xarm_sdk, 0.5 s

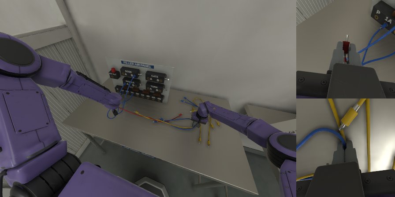R 604 -174 12, 3 0 -100, -4 -100 0, 6. L 484 458 192, 45 67 -59, 70 -68 -23, 13. Base. Head 20 46. Camera 124 28 691, 66 24 -72, 34 -94 0
right.set_servo_cartesian([603.9, -174.2, 12.4, 180.0, -1.8, -2.2])
right.set_gripper_position(50)
left.set_servo_cartesian([483.8, 457.5, 192.3, -158.5, -50.4, 29.0])
left.set_gripper_position(114)
base.move(0.0, 0.0, 0.0)
head.move(20.0, 45.9)

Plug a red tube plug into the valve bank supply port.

right.set_servo_cartesian([606.0, -174.4, 9.3, 180.0, -2.1, -2.1])
right.set_gripper_position(2)
left.set_servo_cartesian([545.0, 573.6, 194.9, -147.1, -48.0, -3.4])
left.set_gripper_position(0)
head.move(19.8, 46.0)
